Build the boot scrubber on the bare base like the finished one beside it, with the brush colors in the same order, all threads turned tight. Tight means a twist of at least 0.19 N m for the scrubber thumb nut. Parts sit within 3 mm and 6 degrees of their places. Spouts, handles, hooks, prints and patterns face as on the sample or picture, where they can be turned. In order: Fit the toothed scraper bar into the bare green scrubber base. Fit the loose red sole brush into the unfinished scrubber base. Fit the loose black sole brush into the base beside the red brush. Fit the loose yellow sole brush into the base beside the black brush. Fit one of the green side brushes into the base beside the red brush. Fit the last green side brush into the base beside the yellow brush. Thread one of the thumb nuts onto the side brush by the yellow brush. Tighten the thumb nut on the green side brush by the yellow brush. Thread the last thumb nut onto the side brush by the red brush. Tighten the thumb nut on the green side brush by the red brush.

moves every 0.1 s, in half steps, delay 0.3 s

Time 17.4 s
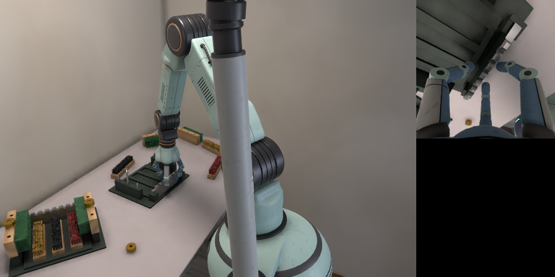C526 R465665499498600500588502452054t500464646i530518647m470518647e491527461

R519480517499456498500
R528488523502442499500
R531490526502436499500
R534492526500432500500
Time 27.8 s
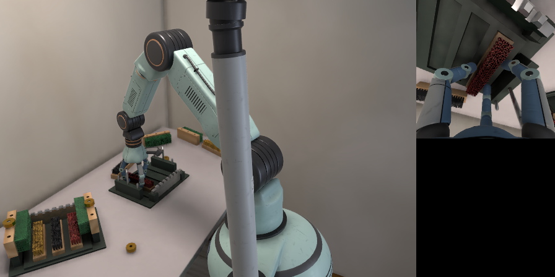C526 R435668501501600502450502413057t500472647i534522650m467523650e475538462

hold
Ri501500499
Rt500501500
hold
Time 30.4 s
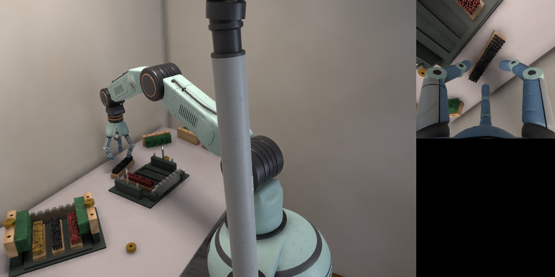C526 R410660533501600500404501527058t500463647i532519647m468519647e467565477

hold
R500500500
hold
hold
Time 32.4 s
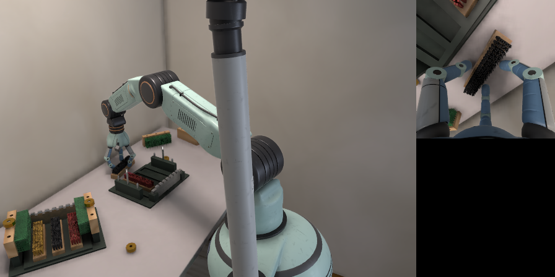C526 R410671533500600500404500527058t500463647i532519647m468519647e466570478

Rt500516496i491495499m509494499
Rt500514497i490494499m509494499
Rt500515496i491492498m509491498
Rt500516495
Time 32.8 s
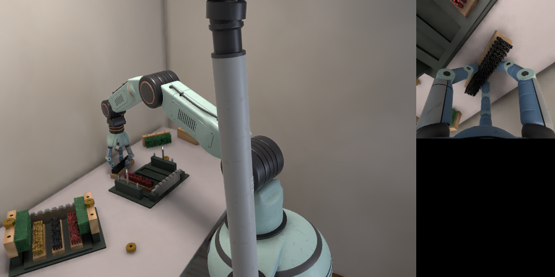C526 R410670533500600500404500527038t500478647i525516649m475516649e466570478

R500502500
Ri492491497
hold
hold
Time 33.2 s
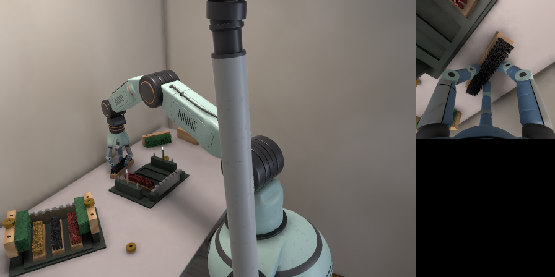C526 R410670533500600500404500527036t500480649i524517650m476517650e466570478

R500490500
R500474500
R503448498498496501500
R509426492498488501500
R528420481500468500500
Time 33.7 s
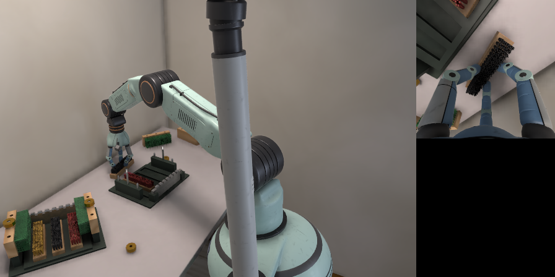C526 R410669533500600500404500527036t500481649i524517650m475517651e466569478

R545432469500448500500
R553450464497438499500
R557468462497434499500
R557484462498432501500
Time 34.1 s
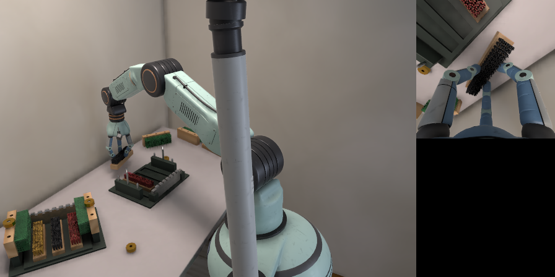C526 R412656531500600500401500516036t500481649i524518650m475517651e469558475

R556492461498432501500
R554500462499434498500
R555506463499432498500
R552514465498434501500
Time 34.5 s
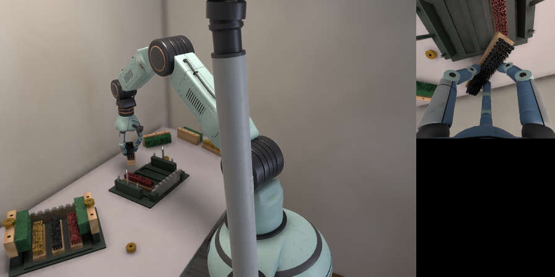C526 R425648523499600499406498467036t500481649i524518650m475517651e477542468

R548520467498442501500
R533524476500460500500
R518522487500476500500
R507514496
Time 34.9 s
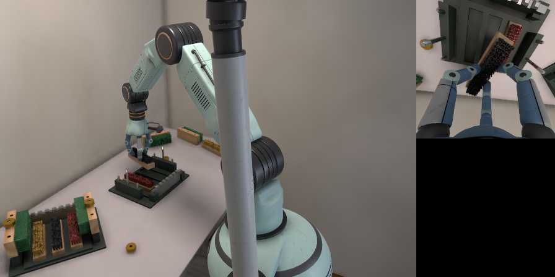C526 R438650514498600498437497422036t500481649i524518650m475517651e484532463

R502504499499498498500
hold
hold
hold
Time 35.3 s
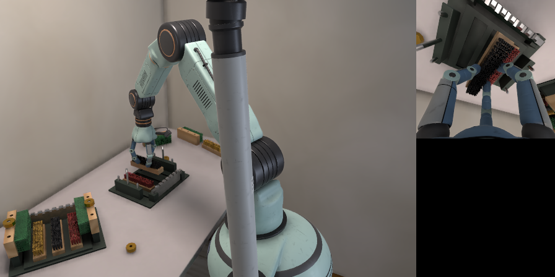C526 R442654512499600498450497413036t500481649i524518650m475517651e484532463

R500512500498498501500
R498526501
R498542501
R500552500
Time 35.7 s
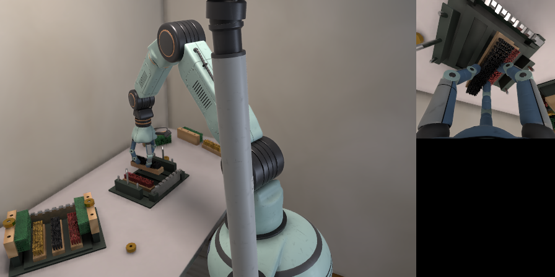C526 R442654512499600498451497413036t500481649i524518650m475517651e484532463

R500544500
R500530500
R500520500501500502500
R500516500
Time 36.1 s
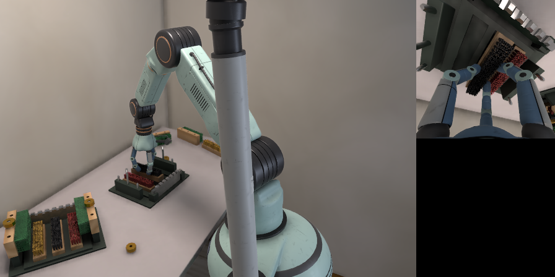C526 R442664512499600497451497413036t500481649i524518650m475517651e481538468

R500508500
hold
hold
hold
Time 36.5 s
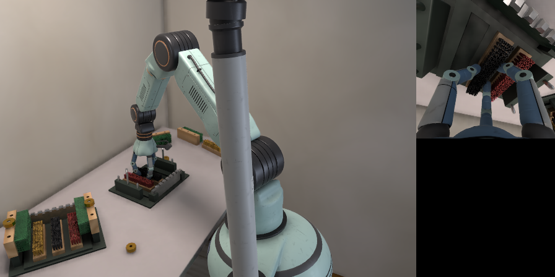C526 R441668512498600497451497413036t500481649i524518650m475517651e480540469

hold
Rt500490499i510506500m490506500
Rt500493498
Rt500492498i510506500
Ri507503499m493503499
R500502500t500501500i503499498m496500498
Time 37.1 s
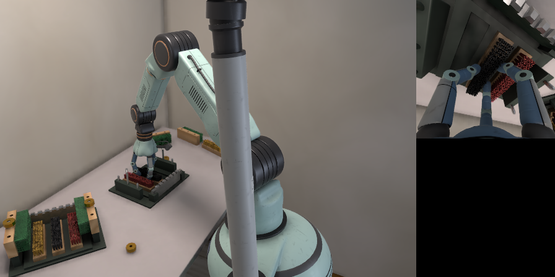C526 R441668512498600497451497413044t500477648i527520650m472519651e480540469

Rt500504500i502498498
R500500500i501498498m499499498
Rt500503500i500499498m501499498
hold
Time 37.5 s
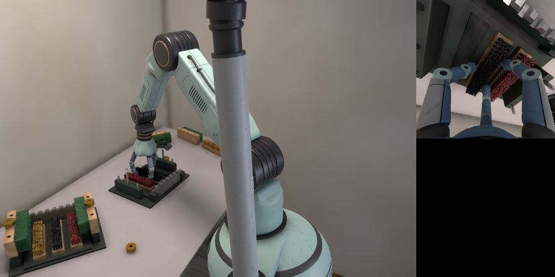C526 R442668512498600497451497413059t500472647i535523649m464523650e480540469

Rm500499499
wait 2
R500488500
R500476500
R500472500
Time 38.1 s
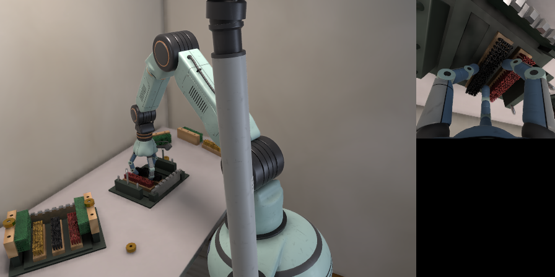C526 R442668512498600497451497413054t500477647i535521647m464521647e480540469

R502476499
R500486500
R500494500
hold
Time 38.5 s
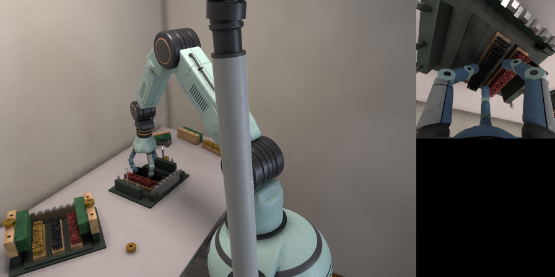C526 R441664512498600497451497413054t500477647i535521647m464521647e481538467

hold
hold
R500490500t500486500i497498500m504498500
R500476500
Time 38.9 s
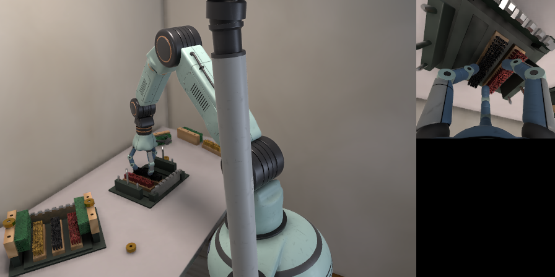C526 R442662512498600497451497413054t500477647i535521647m464521647e482537466

R500456500i497498500
R500438500
R502428499
R500428500
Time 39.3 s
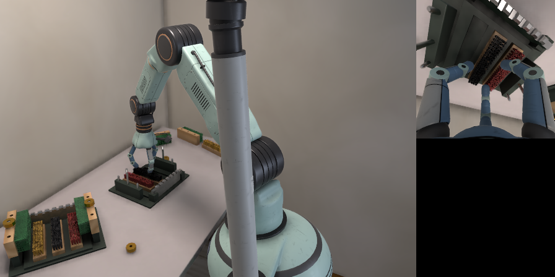C526 R442658512498600497451497413058t500465647i533520647m467519647e482535466

R500448500
R500468500
R500488500
R500496500
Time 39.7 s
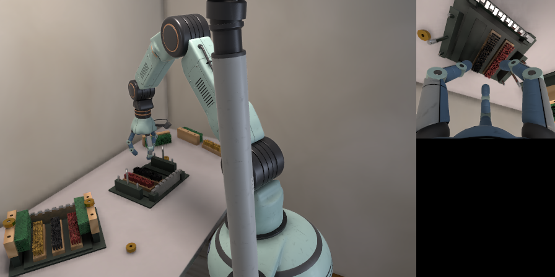C526 R441643512498600497451497413058t500463647i532519647m468519647e487529460

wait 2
B500499500
B499496500
B499492500
B499488500
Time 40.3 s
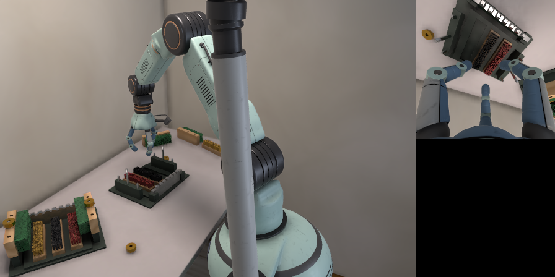C526 R442641512498600497451497413058t500463647i532519647m468519647e488527459

B499485500
B498481500
B498478500
R501500502 B498474500
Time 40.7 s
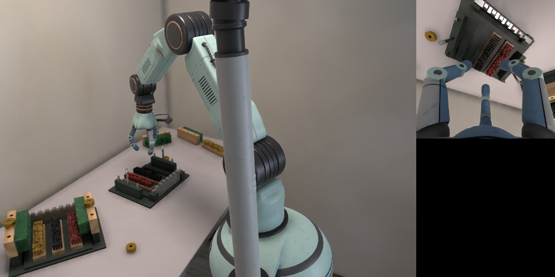C526 R444641515498600497451497413058t500463647i532519647m468519647e491527463

B498472500
B497469500
B497467500
B497465500
